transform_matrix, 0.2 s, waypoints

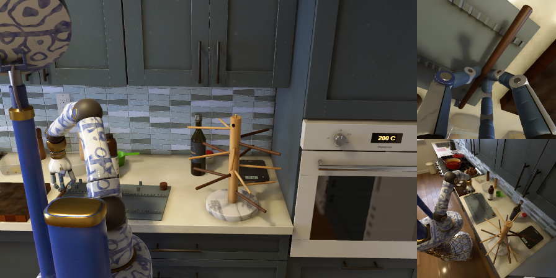R 443 318 69, 1 0 -100, -1 100 0, 8, tips 0 -18 147, 5 5 146, -9 6 145. Base. Camera -969 -372 906, 92 5 -38, 7 -100 1
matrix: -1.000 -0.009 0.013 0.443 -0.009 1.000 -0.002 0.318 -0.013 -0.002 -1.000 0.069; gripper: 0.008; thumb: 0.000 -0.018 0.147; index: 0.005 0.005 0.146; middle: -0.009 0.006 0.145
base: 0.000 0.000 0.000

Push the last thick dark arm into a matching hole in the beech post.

matrix: -0.997 0.077 0.006 0.420 0.077 0.996 -0.035 0.206 -0.009 -0.034 -0.999 0.169; gripper: 0.000; thumb: 0.000 -0.011 0.145; index: 0.003 -0.001 0.144; middle: -0.006 0.004 0.143
